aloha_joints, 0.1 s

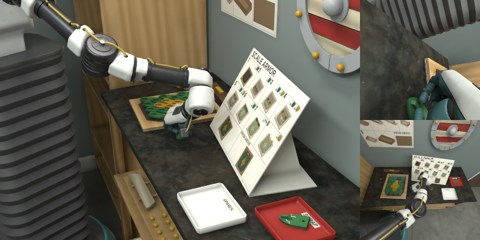R joints 3 60 50 108 -96 -159, 273 -554 12, 46 22 -86, -34 94 6, 2, tips 18 34 106, 18 60 108, 7 44 74, -10 41 65, -21 40 59. Torso joints 456. Base. Camera -675 -1574 748, 61 66 -44, 72 -69 -4
[0.060, 1.043, 0.867, 1.887, -1.672, -2.781, 0.02, 0.018, 0.034, 0.106, 0.018, 0.060, 0.108, 0.007, 0.044, 0.074, -0.010, 0.041, 0.065, -0.021, 0.040, 0.059, 0.456, 0.000, 0.000, 0.000]

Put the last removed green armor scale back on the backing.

[0.086, 1.024, 0.836, 1.857, -1.681, -2.797, 0.02, 0.018, 0.034, 0.106, 0.018, 0.060, 0.108, 0.007, 0.044, 0.074, -0.010, 0.041, 0.066, -0.021, 0.040, 0.059, 0.456, 0.000, 0.000, 0.000]
